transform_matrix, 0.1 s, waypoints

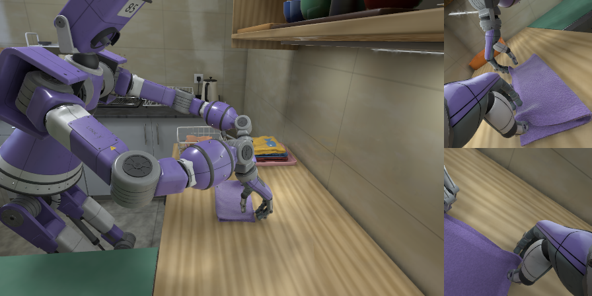R 596 -153 35, -22 4 -97, 98 1 -22, 32, tips 15 23 125, 21 70 126, 4 70 126, -13 71 122. L 592 48 32, -2 -12 -99, -10 99 -12, 31, tips 15 -24 124, 21 -70 125, 4 -70 125, -12 -70 122. Base. Camera 451 -825 528, 6 92 -38, 100 -5 4
right matrix: 0.001 0.975 -0.220 0.596 0.999 0.008 0.040 -0.153 0.041 -0.220 -0.975 0.035; gripper: 0.032; thumb: 0.015 0.023 0.125; index: 0.021 0.070 0.126; middle: 0.004 0.070 0.126; ring: -0.013 0.071 0.122
left matrix: -0.995 -0.103 -0.017 0.592 -0.100 0.988 -0.119 0.048 0.029 -0.117 -0.993 0.032; gripper: 0.031; thumb: 0.015 -0.024 0.124; index: 0.021 -0.070 0.125; middle: 0.004 -0.070 0.125; ring: -0.012 -0.070 0.122
base: 0.000 0.000 0.000

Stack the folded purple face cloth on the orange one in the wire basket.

right matrix: -0.007 0.976 -0.220 0.596 0.999 0.016 0.039 -0.153 0.041 -0.219 -0.975 0.051; middle: 0.004 0.071 0.124; ring: -0.012 0.071 0.121
left matrix: -0.994 -0.103 -0.017 0.592 -0.101 0.988 -0.119 0.048 0.029 -0.117 -0.993 0.043; gripper: 0.032; index: 0.021 -0.071 0.125; middle: 0.004 -0.071 0.125
